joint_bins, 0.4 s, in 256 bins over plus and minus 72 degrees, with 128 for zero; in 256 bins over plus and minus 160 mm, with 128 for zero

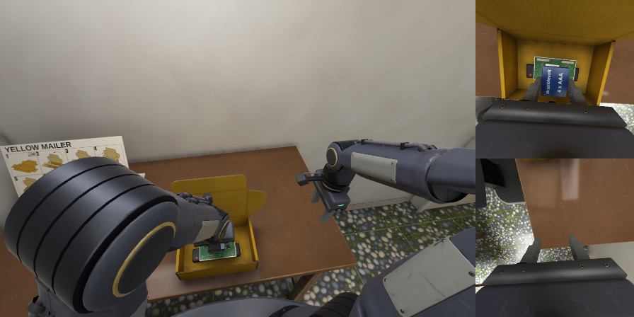R joints -19 8 -30 117 -20 54 -90, 356 -303 212, 0 0 -100, 100 0 0, 56. L joints -68 43 -35 126 0 20 38, 340 18 118, 21 0 -98, 0 -100 0, 51. Torso joints 569. Base. Camera 53 -12 766, 70 -9 -71, -13 -99 0

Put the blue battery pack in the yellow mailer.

128 128 128 128 128 128 128 131 140 140 135 127 130 114 125 113 128 128 128 128
